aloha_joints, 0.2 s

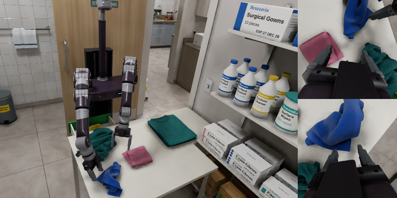R joints 16 78 12 41 27 42 -78, 640 -283 846, 25 25 -94, 69 -73 -1, 64. L joints -29 50 29 61 11 18 -19, 549 -101 910, 29 -23 -93, -62 -79 0, 94. Torso joints 784. Base. Camera 1437 -533 1815, -72 49 -48, 51 85 10
[-0.512, 0.875, 0.502, 1.073, 0.193, 0.320, -0.324, 1.00, 0.276, 1.360, 0.202, 0.713, 0.469, 0.741, -1.363, 0.68, 0.784, 0.000, 0.000, 0.000]

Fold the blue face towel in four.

[-0.512, 0.875, 0.503, 1.073, 0.193, 0.320, -0.325, 1.00, 0.266, 1.407, 0.186, 0.675, 0.467, 0.744, -1.372, 0.68, 0.784, 0.000, 0.000, 0.000]
